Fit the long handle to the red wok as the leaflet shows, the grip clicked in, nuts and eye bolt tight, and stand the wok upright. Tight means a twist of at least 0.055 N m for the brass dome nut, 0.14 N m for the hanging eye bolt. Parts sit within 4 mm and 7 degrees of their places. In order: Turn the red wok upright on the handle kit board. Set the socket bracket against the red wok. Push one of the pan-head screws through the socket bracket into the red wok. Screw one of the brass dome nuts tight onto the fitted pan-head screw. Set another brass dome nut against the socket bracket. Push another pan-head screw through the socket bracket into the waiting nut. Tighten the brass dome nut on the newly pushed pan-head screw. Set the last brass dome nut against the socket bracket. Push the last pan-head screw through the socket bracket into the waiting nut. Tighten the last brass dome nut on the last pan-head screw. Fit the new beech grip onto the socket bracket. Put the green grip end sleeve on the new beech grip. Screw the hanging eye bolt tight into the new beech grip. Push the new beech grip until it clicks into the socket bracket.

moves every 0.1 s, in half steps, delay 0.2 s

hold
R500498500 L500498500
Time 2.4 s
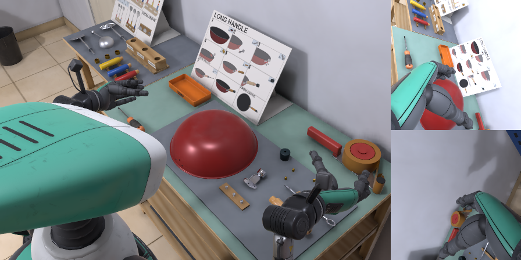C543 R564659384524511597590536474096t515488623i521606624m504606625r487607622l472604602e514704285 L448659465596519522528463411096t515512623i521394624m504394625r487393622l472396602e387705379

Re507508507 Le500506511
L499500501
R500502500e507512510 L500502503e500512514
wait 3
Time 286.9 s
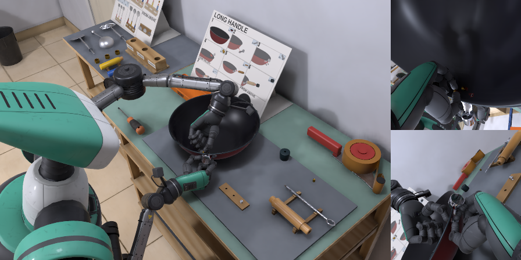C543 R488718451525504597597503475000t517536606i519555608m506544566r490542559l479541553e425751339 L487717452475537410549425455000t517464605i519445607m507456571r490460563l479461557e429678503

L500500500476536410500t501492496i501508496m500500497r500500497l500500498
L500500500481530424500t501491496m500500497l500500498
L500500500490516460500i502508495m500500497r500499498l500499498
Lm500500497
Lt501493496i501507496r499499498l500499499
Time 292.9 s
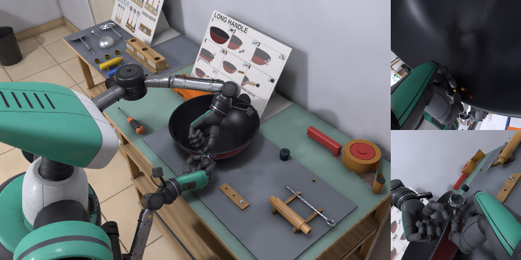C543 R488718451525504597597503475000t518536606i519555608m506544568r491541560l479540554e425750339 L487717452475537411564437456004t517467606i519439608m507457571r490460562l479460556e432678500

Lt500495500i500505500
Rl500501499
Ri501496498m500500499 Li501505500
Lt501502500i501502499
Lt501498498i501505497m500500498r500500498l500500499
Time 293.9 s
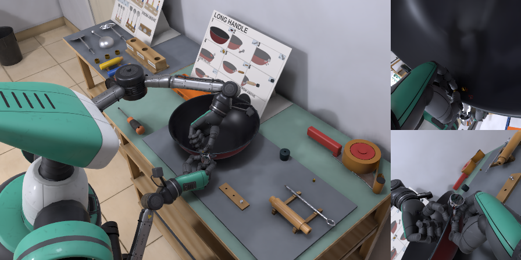C543 R488718452525504597597503475000t517536606i519555608m506544566r490542559l478541554e425750339 L487717452475537411564437456000t518464606i519445607m506457571r490460564l479461557e432678500

Lm500500497r500500497l500500498
L497498500497504491500
L497500500488518461500m500500497r500499497l500500498
L499502501479530429500
L499502501476536413500e425504546
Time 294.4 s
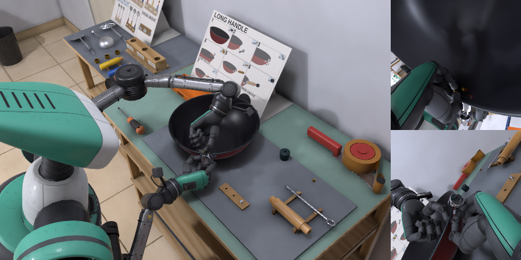C543 R488718451525504597597503475000t517536606i519554609m506544568r490542560l478540554e425751339 L487717452475537411559432455000t518464606i519445607m506457567r491460559l479461554e429678502

L499500501476538407500m500499498r499499498l500499499
L500500500476538407500
L500502500477534417500
L500500500486520450500m500499499r500498499l500499499
L500498500496506481500
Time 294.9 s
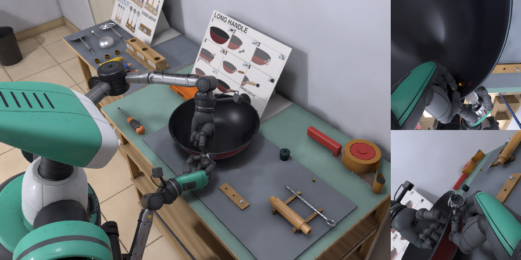C543 R488718451525504597597503475000t517536607i519554609m506544568r490542560l478540554e425750339 L487718453474537411485407466000t518464606i519445607m506456564r490459557l479459552e413680511

Rt501504498
hold
Ri501497498m500500499
Rr500500499 Lt501495497i501504498
Rl501501499 L500498503t500499500i500501500
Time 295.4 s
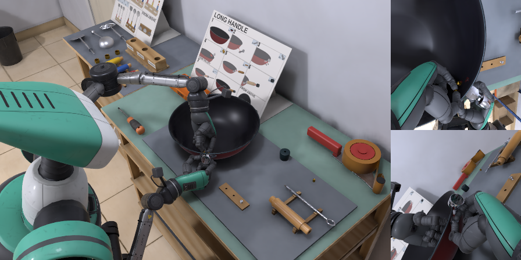C543 R488718451525504597597503475000t517536607i519554609m506544568r490542560l478540554e425750339 L487718453475538411462411473000t518464606i519445607m506455563r490457556l478458551e407682513

Rm500500499 L500498503504492516500t500501500i500499500
L499498499513478551500t500502500i500498500
L499498496520468580500t500503500i500497500e576476473
Rt500504497r500500499 L499498496524464590500
L500496497526464591500t500501500i499498500m500500501
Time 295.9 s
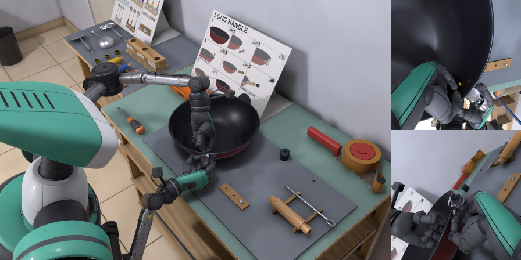C543 R488718452525504597597503475000t518536607i519555609m507544566r490542559l479541553e425750339 L487717453475537410480408468001t518465606i519444608m506455563r490457556l478458551e411681512

L500496497526464591500i499498500m500501505r500501502l500501501
L499496499520470574500m500501506r500502506l500502505
L499498499512486539500m500500506r500502504l500501504
Lm500499504r500502506l501501506
L499500499501500501500m500500502r500501505
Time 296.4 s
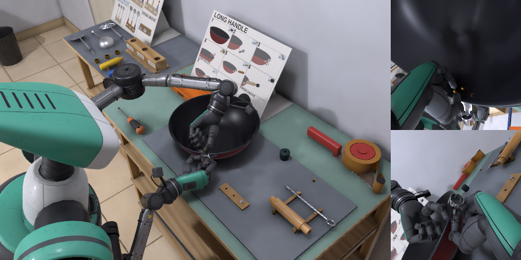C543 R488718452525504597597503475000t517536606i519555609m507544566r490542558l479541553e425751339 L487717453476537410560433456004t518467606i518440608m506456567r490458558l478460552e431678501

Lm500500502l501501504
Lm500500502r500500502l500500502
Lt500495500i501505500m500501504r500500501
Lr500500501
L500498500i501505500
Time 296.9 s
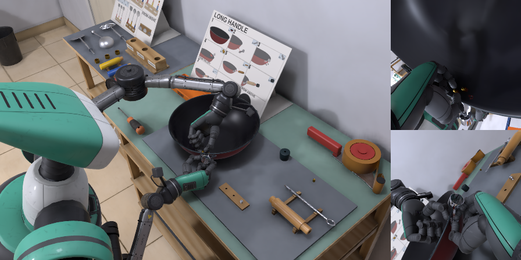C543 R488718452525504597597503475000t517536606i519555609m507544566r490542558l479541553e425751339 L487717452475537411564437456003t518466606i518440608m506456572r490460565l479461559e432678500

Lt500502500i500501499
Lt500499498i500504497m500500499r500500499
Rt501502500 Lt501495496i501506496m500500497r500500497l501500497
Rm500500501r500500501 Lt501495497
Rl500499501 Lt500498499i500503499m500500497r500500497
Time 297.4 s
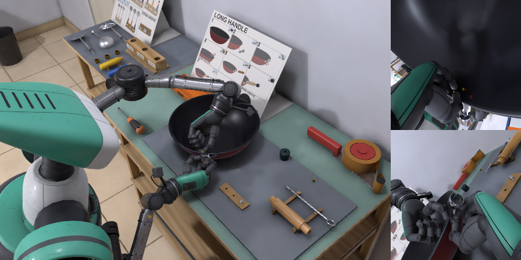C543 R488718452525504597597503475000t517536606i519555609m507544566r490542558l479541553e425751339 L487717452475537411564437456000t517464606i519444607m506457574r490460565l478461559e432678500

Ri500497498 Lm500500497r500500497l501500498
Lm500500497l500500498
Lt501497499i501504499m500500497r500500497l500500498
Lm500500497r500500497l500500498
L500500500495506483500t501496498i501504498m500500497l500499498
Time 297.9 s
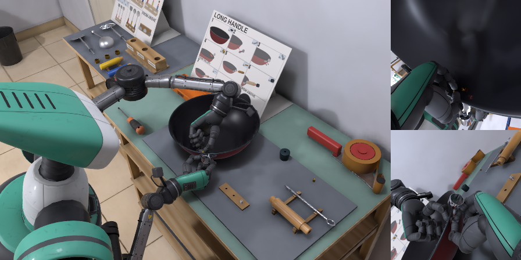C543 R488718452525504597597503475000t518536606i519555609m507544567r490542559l478540554e425751339 L487717453475537411564437456000t518464606i519445607m507456569r490460561l479461555e432678500

L500500500485522449500t500496498m500500497r500499498l500499498
L497500500478534422500t500495498i501505498m500500497l500499498e436500543
L497500500476536410500m500499498r500499499
L499500501476536410500t500494497i500506497m500499498r499499499l500499499
L500502500476536410500t501493497i501507496m500499499
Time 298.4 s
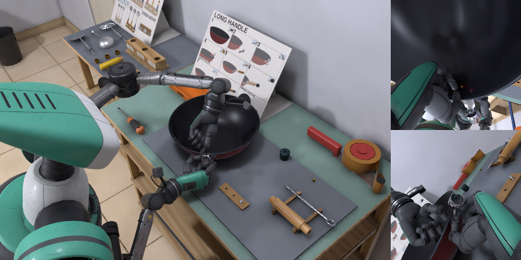C543 R488718452524504597597503475000t517536607i519555608m507544567r490542559l478540554e425751339 L487717453475537411525413457000t518464606i519445608m507456564r490459558l479460552e425678505

L500500500481530424500t501492496i501508495r500499499l500499499
L500500500490516460500t501491495i502509494r500499499
hold
Lt501492496i502507496r500499499
Lt500495497i501505497
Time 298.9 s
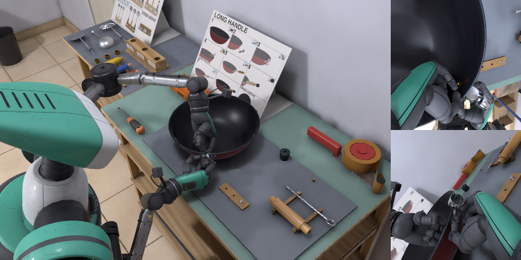C543 R488718452525504597597503475000t517536607i519555608m507544567r490542559l478540554e425751339 L487718453474537411462411474000t518464606i519445608m507455563r490458556l478458551e408683513

L497498500t500496498i500504498
Lt500497498i500503498
L500498500t500498499i500501499
L501498501501500501500t501500500i501500500
L500498500508488529500t500501500i500499500e526484492
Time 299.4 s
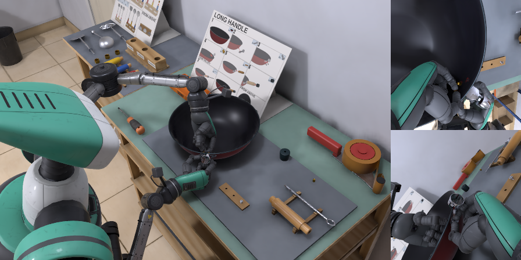C543 R488718452524504597597503475000t518536607i519555608m507544567r490542559l478540554e425751339 L487718453475537411463411474000t518464606i519445608m507455563r490457556l478458551e407683513

Rt500503498m500500501r500500501 L499498499516472564500t500502500i500498500
L499498496523464586500t500503500i500497500
L499498496526464591500t500503500i500497500
L499498499526464591500t500501500
Rt500504498 L499496499526464588500
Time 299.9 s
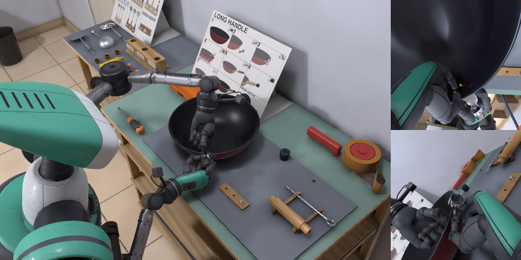C543 R488718452525504597597503475000t517536606i519555608m507544568r490542560l478540554e425751339 L487717453476537410513409460002t518466606i519442608m507455563r490457556l478458551e417679510

Rm500500499r500500499 L499496499517476561500i500498500m500500502r500501502l500501501
L499498499508492526500m500501506e522494482
Li499499500r500503503l501503503
Lm500501506r500501506l501501505
Rl500501499 Lm500500505l501501504
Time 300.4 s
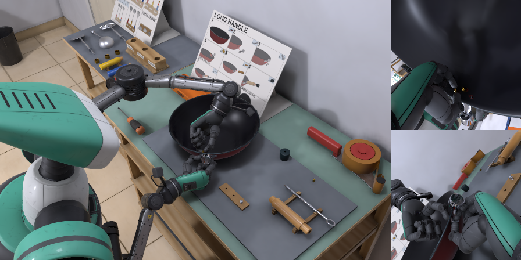C543 R488718452525504597597503475000t517536606i519555608m507544567r490542560l478540554e425751339 L487717453475537411564437456004t518467606i519440608m507456567r490458557l478459552e432678500

Rr500500499 Lm500500504r500500504
Rt501505497i501495498m500501499 Lm500500503l500500502
Rm500501498r500501498l501501499 Lr500500502l500500502
Rt501506497m500500497l500501498 Lr500500502
Rm500500497r500501498 Lr500500502l500500502
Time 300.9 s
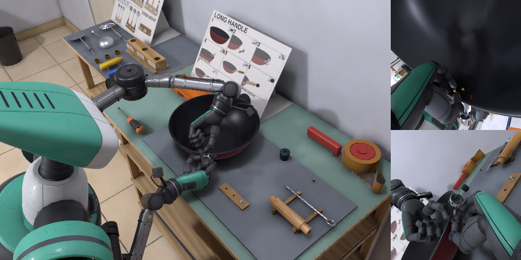C543 R488718451525504597597503475000t517536606i519555609m507544566r490542559l478541553e425750339 L487717453475537411563437455004t518467606i518440608m507457573r490460563l479461557e432678500

Rt500504498i500496498m500500499l500500499
Rt500503498i500497498m500500501r500500501l501499501
Rm500500503r500499502l501499502
hold
Rt500503499m500500502r500499502l500500502
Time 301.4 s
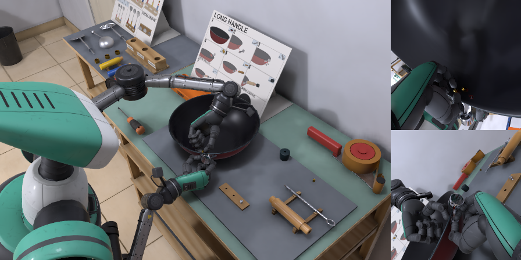C543 R488718451525504597597503475000t517536606i519555609m507544564r490543557l478541552e425750339 L487717453475537411563437455004t518467606i518440608m507457574r490460566l478461559e432678500

R500498503
hold
R499498501
hold
Rm500500501
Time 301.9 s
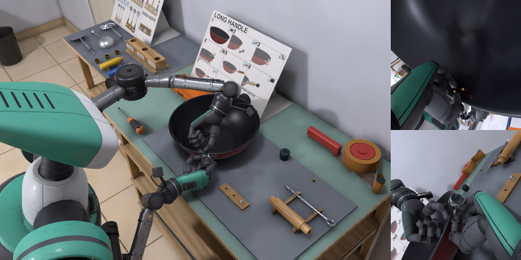C543 R488718452525504597597503475000t517536606i519555608m507544567r490541560l478541554e425750339 L487717453475537411563437455004t518467606i518440608m507457574r490460566l478461559e432678500

Lt500499500i500502500
Rt501504498 Lt500495500i500505500
Rr500500499l501500499 L499500499
Rm500500499 Li501505500
Lt500502500i500501499
Rt501503498 Lt500499498i501504497m500500499r500500499l501500499
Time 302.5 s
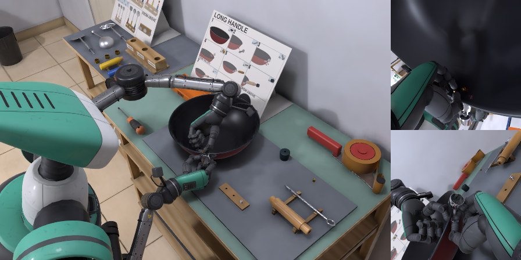C543 R488718452525504597597503475000t517536606i519555608m507544567r490541560l479541554e425750339 L487717453475537411563437456000t518463606i518443608m507457574r490460566l478461559e432678500

Lt501495496i501507495m500500497r500500497l501500497
Rt500503498m500500501l500500501 Lt501492496i502508496
Rr500500501 Lm500500497r500500497
Li501507497m500500497r500500497l500500498
L500500500499500499500t501494497i500505497m500500497l500500498
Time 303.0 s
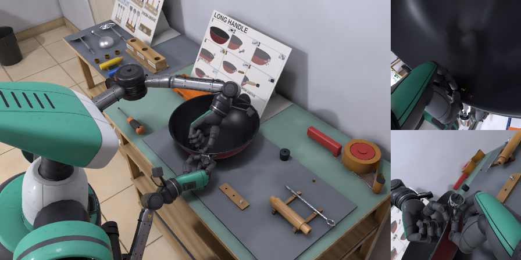C543 R488718452525504597597503475000t518536606i519555608m507544567r490541559l479541554e425750339 L487717452475537411563437456000t518464605i519445607m507457571r490460563l479461557e432678500

L500500500491512470500m500500497r500500497l500499498
L500502500482528434500t501494497i501506497m500500497r500500497l501499498
L499500501476536413500t501493497m500500497l500499498
L499500501474536409500t501492496i501507496m500500497r499499498l500499498
Rt501504498 L500502500476536407500t501491496i501508496e415512541
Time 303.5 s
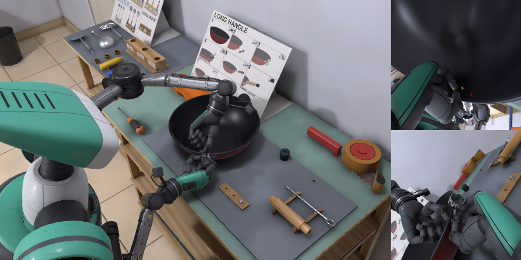C543 R488718452525504597597503475000t517536606i519555608m507544567r490541560l479541554e425750339 L487717452475537411543421455000t518464606i519445608m507457567r491460559l479460554e427678504

Rr499500499 L500502500476536410500m500499498l500499499
Rm500500499l500500499 L500500500483526439500r500499499l500499499
L499500501494510473500t501491495i502508495m500499499
Ri501496499
Rr500501499 Lr500499499
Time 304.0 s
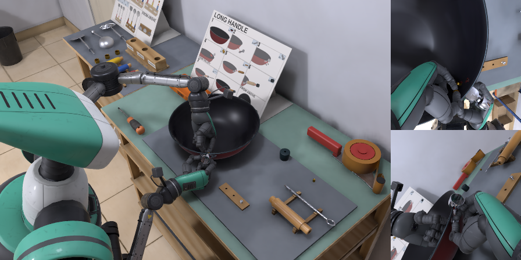C543 R488718452524504597597503475000t516536606i519555608m507544567r490541560l478541554e425751339 L487718453474537411463411474000t518464606i519445608m507456563r490459557l478458552e408682513

Rt502505498i501496498m500500499l501500499
Rr500501499
L500498500t500495498i500504498
L501498501t500499500i500501500
L501498501504492519500t500501500i500499500
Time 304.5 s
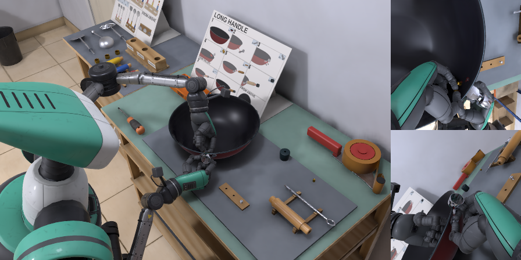C543 R488718452525504597597503475000t517536606i519555609m507544566r490542558l479541553e425751339 L487718453475537411460412474000t518464606i520445608m507455563r490458556l478458551e406682514

L499498499514478553500t500502500i500498500
Rt500503498 L499498496522468581500t500503500i500497500
Ri500497499 L499498496526464591500t500503500i500497500e587478462
Rm500500501r500499501l500500501 L500498497527462593500t500501500i500497500m500500501r500501501l500500501
L499496499527462593500i499497500m500501505r500501504l501502503
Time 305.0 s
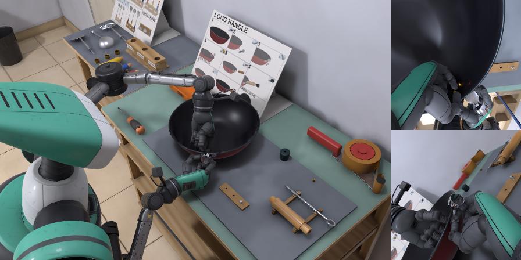C543 R488718452525504597597503475000t518537606i519555609m507544565r490542558l479541553e425751339 L487718453475537410495407463001t518465606i520443608m507455563r490458556l478458551e415680510

Ri501497498m500500502 L499496499522470576500m500502507l501503504
L499496499510486540500i499499500m500501507r500501506l500501504
L499498499502496511500t499500500m499500506l500501503
Rr500500501 Lr500501504
Ri500496498 L499500501m500500503l500500502
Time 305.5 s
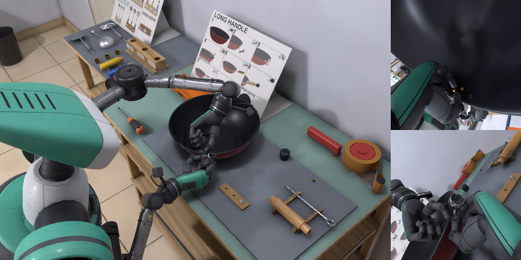C543 R488718452525504597597503475000t517537606i519555609m507544567r490541559l478541554e425751339 L487717452475537411563436456003t518466606i519439608m507457570r490459561l479460555e432678500

Rm500500499 Lr500500502l500500502
Rr500500499 Lr500500502
Ri501496498 Ll501500502
Rr500501499 L500500500
hold
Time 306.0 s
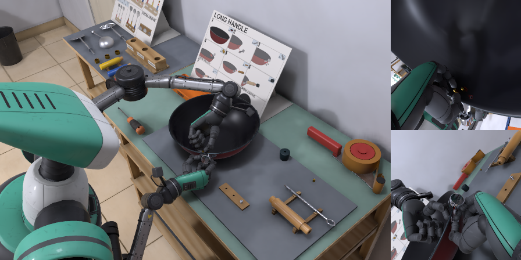C543 R488718452525504597597503475000t517537606i519555609m507544567r490541559l478541554e425751339 L487717452475537411564437456003t517466606i519439608m507457574r490460566l478461558e432678500

Rm500500499l500500499
Ri501495498r500500499
Rt501504498 Lt500498500i500503500
Ri501495497m500500499 L499498501t500496500i500505500
Li500505500
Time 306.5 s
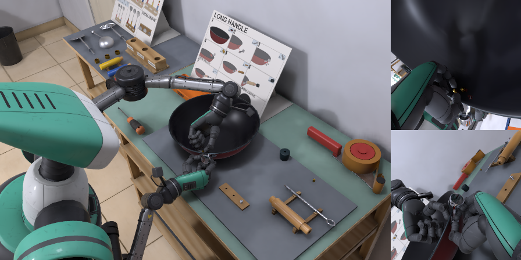C543 R488718452525504597597503475000t517536606i519555609m507544566r490542558l478541553e425751339 L487717452475537411563437456003t517466606i519439608m507457574r490460566l479461560e432678500

Rr500501499l501501499 Lt500497500i500505499
Rt500503499i500496498 Lt500503500i500501499
Ri500497498m499500501r500500501l501500500 Lt501499498i501503497m500500499r500499499l500500499
Rl500499502 Lt501495496i501506496m500500497r500500497l500500497
Rm500500502r500499502 Lt501495497
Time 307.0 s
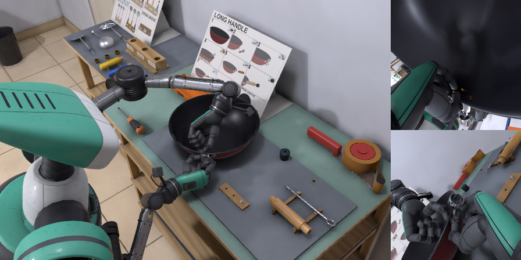C543 R488718452525504597597503475000t517536606i519554609m507544565r490543557l479542552e425751339 L487717453475537411563436456000t517465606i519444608m507457574r490460566l479461560e432678500

Lt500498499i500504499m500500497r500500497l501500497
Lm500500497r500500497l501500498
L500500500500502497500t500497499m500500497r500500497l500500498
L500500500491514467500t500496499i501504498m500500497r500500497l500500498
L499502499481528430500e444498539
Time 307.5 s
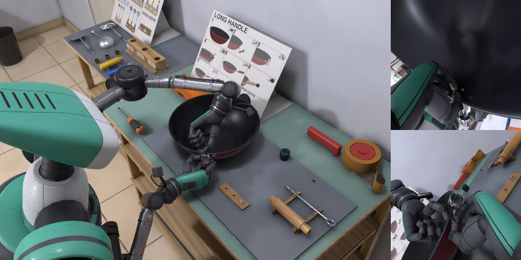C543 R488718452525504597597503475000t517536606i519555609m507544567r490542560l478541554e425751339 L487717453475537411563436456000t518464606i519445607m507457570r490460562l479460556e432678500

L497500500476536413500i501505498m500500497r500499498l500499498
L499500501474538409500t501495498i501506497m500500497r500499498l500499498
L500502500476538407500t501494497
L500502500477536412500t501492496i501507495m500499498r499499498l500499498
L499500501485524440500i502508495
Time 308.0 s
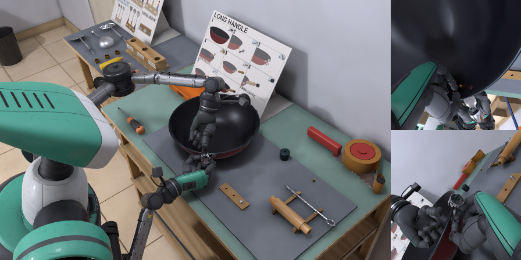C543 R488718452524504597597503475000t517536606i519555608m507544567r490542560l478541554e425750339 L487718453475537410506408461000t518464606i519446608m507457566r491460558l479460553e418680509

Lt501490495i502509494r499499499l500499499
Lt500492496i501507496m500499499r500499499
Lt500495497i500505497r500498499
Lt500496498i500504498
Lr500499500
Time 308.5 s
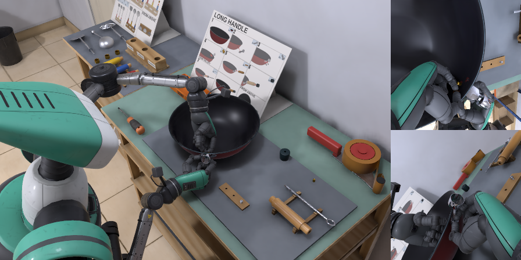C543 R488718452525504597597503475000t517536606i519555608m507544567r490542560l478541554e425750339 L487718453475538411460412474000t518464606i519446608m507456563r490458556l478458551e407683513

Lt500498499i500502499
L500500503t500499500i500501500r500501500
L500498503505492517500t500501500i500499500e516488496
L500498500514478553500t500502500i500498500
L499498496520466580500t500503500i500497500
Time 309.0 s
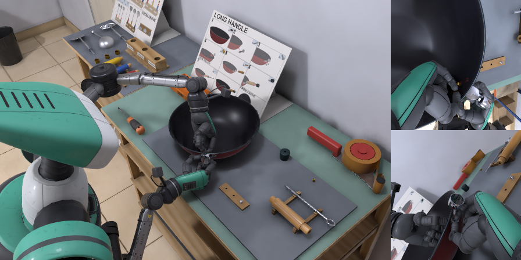C543 R488718452525504597597503475000t517536606i519555608m507544567r490542560l478541554e425750339 L487718453475537411461412474000t518465606i519446608m507455563r490457556l478458551e407683513

L499498496524464590500t500503500i499494500m500501503r500501502l500501501
Rt501504498 L499496496526464591500t500501500m500501507r500503503l501503503e585482456
Rr500500499 L499496496527462593500t500499500m500502507r500501506l500501504
Ri501496498m500500499l500500499 L500496497522470576500t500499500m499500507l500501503
L500498500510486540500r500501503l500500502
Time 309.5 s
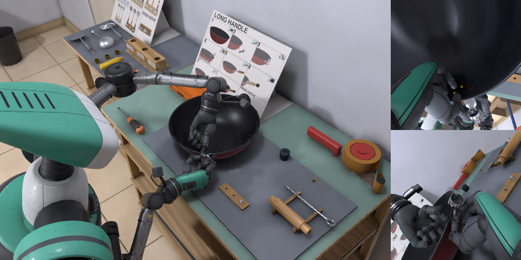C543 R488718452525504597597503475000t517536606i519555608m507544567r490542560l478541554e425751339 L487718453475537410531416457005t518468606i518440608m507456566r490459558l478460552e424679506

L499498499502496511500m500500502r500500502l500500503
Lm500500502r500499503
L499498499500500500500r500499503l500500503
L500500500r500500502
Lt500496500i501506500l501501502
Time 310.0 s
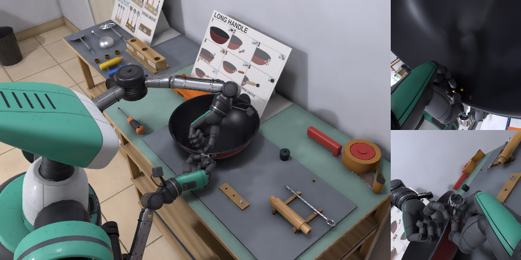C543 R488718452525504597597503475000t518536606i519555608m507544566r490541559l478541553e425751339 L487717453475537411564437456004t518467606i518439608m506457573r490459564l478460557e432678500

L499500501r500500501
Lt500496500i501506500
Rt500503498i500497499
Rm500500501l501500501 Lt500501499i500502498
Rr500500501 Lt501497497i501505496m500500498r500500498l500499498
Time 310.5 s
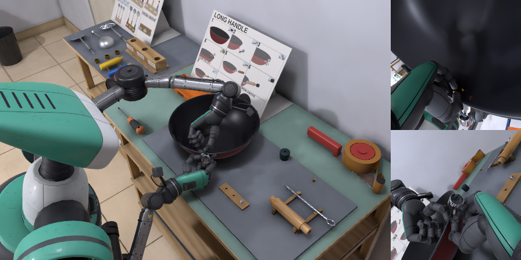C543 R488718452525504597597503475000t518536606i519555608m507544566r490541559l478541553e425751339 L487717453475537411564437456000t518464607i519444609m506457574r490460566l479461560e432678500

Lt501494495i501508494m500500497r500500497l501500497
Lt501492496i501508496m500500497l501500497
Lt500494497i501506497m500500497r500500497l501500497
Lt500496498i500504499m500500497r500500497
L500500500495508483500m500500497l500500498
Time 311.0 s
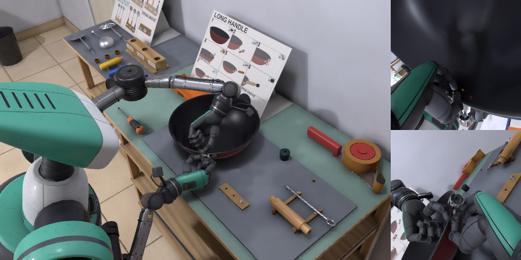C543 R488718452525504597597503475000t517536606i519555609m507544567r490541560l479540554e425751339 L487717453475537411564437456000t518464606i519445607m506457571r490460564l479461557e432678500

L500500500486522447500m500500497r500500497l500500498
L499500501477532420500i501504498m500500497l500500498e432500545
L499500501476536410500m500500497r500500497l500499498
L499500501476538407500t501495497i501505497m500500497r499499498
L500502500476538407500t501494497i501506496m500499498l500499499
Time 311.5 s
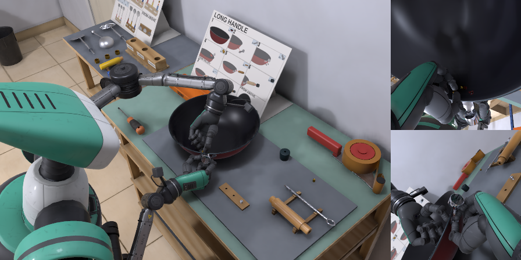C543 R488718452524504597597503475000t517536606i519555609m507544567r490541560l479540554e425750339 L487718453475537410533416456000t518464606i519445608m506456567r491460560l479461554e425678506

L500500500480530426500t501493497i501507496r500499499l500499499
Ri501497498 L499500501490516460500t500492496m500499499r500499499l500499499
Lt500491495i502508495l500499499
Rt502503499 Lt500492496i502507496r500499499
Rt502504499 Lt500493496i501506496r500499499
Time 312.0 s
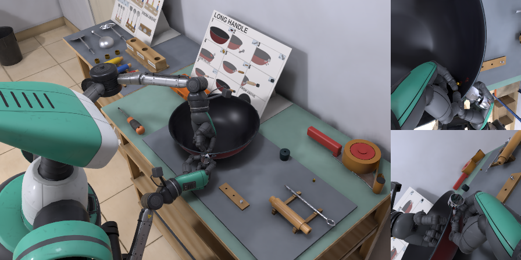C543 R488718452524504597597503475000t517536606i519555609m507544567r490541560l479540554e425750339 L487718453475538411461412474000t518464606i519445608m506455563r490459557l478459552e407683513

Ri500496498r500500499 Lt499496498i499503498
Rm500500499l500500499 Lt500497499i500503499
Rt501504498 L501500501t500499500i501501500
L500498503503496509500t500501500i501500500
Rr499501499 L499498501510482540500t500501500i500498500
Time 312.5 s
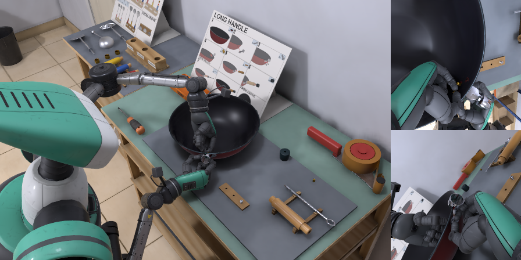C543 R488718452525504597597503475000t517536606i519554609m507544567r490541559l479540554e425750339 L487718453475538411461412474000t518464606i519445608m506455563r490458556l478458551e407683513

Rm500500499 L499498499519470573500t500502500i500497500e569478477
L500498494524464590500t500503500i500497500
L500496494527462593500i500495500m500501502r500501502l500501501
L499496496527462593500t500501500i499496500m500501506r500501504l501502503
L499496499523466583500t500499500m500502507l501502505
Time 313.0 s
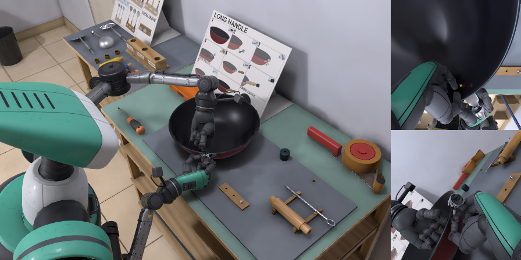C543 R488718452525504597597503475000t517536606i519554609m507544565r490542558l478541553e425751339 L487718453475537410508409460002t518467606i520443608m506455563r490458556l478458551e418680509

L499496499513480551500m500501507r500501506l500500504
L499498499504494519500t499499500m500500505l500500503
Lm500499504r500501505
Lr500500502l500500502
Lr500500502l500500502
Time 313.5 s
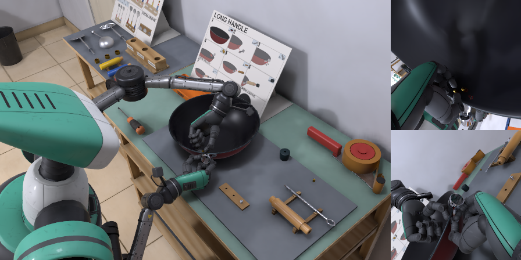C543 R488718452525504597597503475000t517536606i519554609m507544565r490542558l478541553e425751339 L487717453475537411564437456003t518467606i519439608m506457572r490460563l478460556e432679500

hold
L500498497
Ll501501501
hold
hold
Lt500497500i500504499
